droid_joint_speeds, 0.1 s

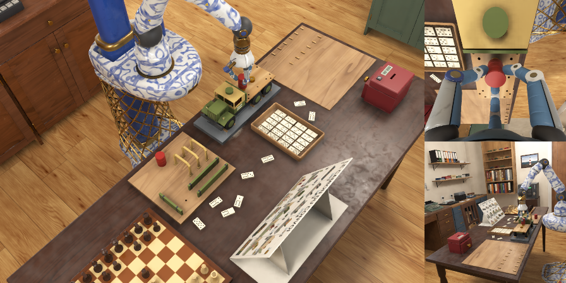R joints 11 23 42 124 -24 41 -100, 391 160 154, 0 0 -100, -85 52 0, 30, tips 0 -22 146, 20 12 146, -21 12 146. Torso joints 530. Base. Camera 1156 -804 1398, -42 42 -80, 76 65 -6

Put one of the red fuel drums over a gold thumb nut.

[-0.04, 0.05, -0.04, 0.00, -0.05, -0.04, 0.04, 0.89, 0.000, 0.000, 0.000, 0.000, 0.000, 0.000, 0.000, 0.000, 0.000, 0.000, 0.000, 0.000, 0.00]
